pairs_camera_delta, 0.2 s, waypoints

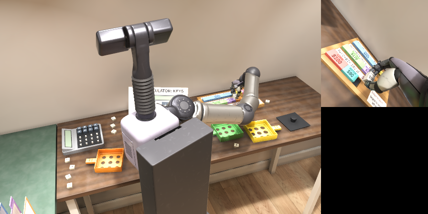R 402 -65 1567, 3 81 58, -31 -55 78, 22, tips 13 22 104, 20 56 105, 5 57 105, -9 36 47. Base. Camera 995, -5 -81 -59

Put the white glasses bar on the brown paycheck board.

position x=+8 y=+34 z=+28 rotation rx=+0.1 ry=+1.5 rz=+0.5 grip=-15 thumb thumb_x=+1 thumb_y=+10 thumb_z=-2 index index_x=-1 index_y=-6 index_z=-1 middle middle_x=+0 middle_y=-4 middle_z=-1 ring ring_x=+0 ring_y=+0 ring_z=+0 | base forward=+0 left=+0 turn_left=+0.0
